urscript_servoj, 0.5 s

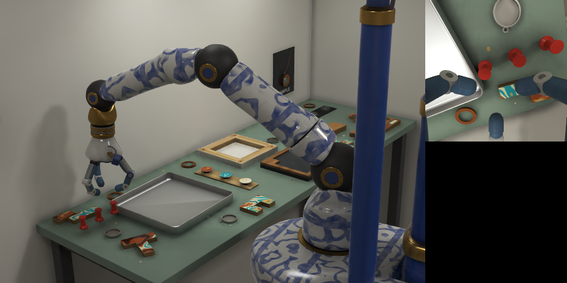R joints -12 46 -5 68 8 65 -26, 635 105 78, 1 6 -100, 86 51 4, 47, tips 0 -32 132, 27 16 133, -27 16 133. Torso joints 512. Base. Camera -424 1227 804, 51 -78 -37, -84 -53 -3
servoj([-0.2050, 0.8089, -0.0892, 1.1855, 0.1360, 1.1290, -0.4519])
rq_move(170)
set_thumb([0.000, -0.032, 0.132])
set_index([0.027, 0.016, 0.133])
set_middle([-0.027, 0.016, 0.133])
set_torso([0.512])
set_base([0.000, 0.000, 0.0000])

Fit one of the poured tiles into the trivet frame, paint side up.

servoj([-0.2508, 1.0697, -0.1139, 0.7890, 0.1664, 1.2379, -0.2273])
rq_move(169)
set_index([0.027, 0.016, 0.132])
set_middle([-0.027, 0.016, 0.132])
